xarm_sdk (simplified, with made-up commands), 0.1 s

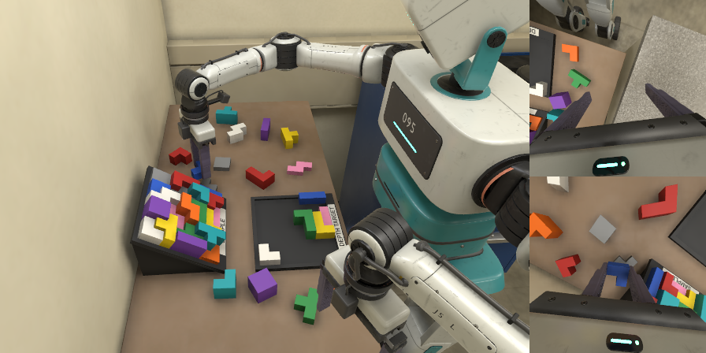R 550 -280 63, 1 0 -100, -33 94 0, 46. L 329 282 138, 0 0 -100, -34 94 0, 128. Base. Camera 526 560 778, -13 -73 -67, -99 17 1
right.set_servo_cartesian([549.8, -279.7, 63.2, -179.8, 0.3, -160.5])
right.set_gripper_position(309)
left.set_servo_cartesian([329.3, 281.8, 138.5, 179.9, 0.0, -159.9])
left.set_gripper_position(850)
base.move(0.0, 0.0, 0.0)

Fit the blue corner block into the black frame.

right.set_servo_cartesian([526.5, -272.0, 63.2, -180.1, -0.1, -144.0])
right.set_gripper_position(253)
left.set_servo_cartesian([329.4, 282.0, 138.3, 179.9, 0.0, -159.9])
base.move(-0.1, 0.0, 0.0)
